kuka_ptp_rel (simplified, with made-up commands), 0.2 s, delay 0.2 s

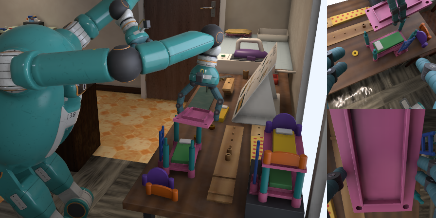R joints 116 35 -71 58 -89 110 56, 587 -108 183, -13 -20 -97, -98 16 10, 95, tips 0 -58 146, 12 55 147, -12 54 147. L joints 144 73 -89 140 -101 59 -16, 425 36 295, 56 -39 -73, -57 -82 0, 99, tips 0 59 146, 12 -58 146, -12 -58 147. Torso joints 410. Base. Camera 611 -1115 599, -12 92 -37, 99 13 -1

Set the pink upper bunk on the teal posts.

R: PTP_REL {A1 -1.90, A2 3.53, A3 1.70, A4 8.31, A5 0.14, A6 -4.72, A7 3.77}
R: GRIP(80.3)
L: PTP_REL {A1 0.24, A2 0.21, A3 0.12, A4 0.01, A5 0.29, A6 0.06, A7 -0.20}
L: GRIP(99.6)
SET_torso({t1 -1.0})
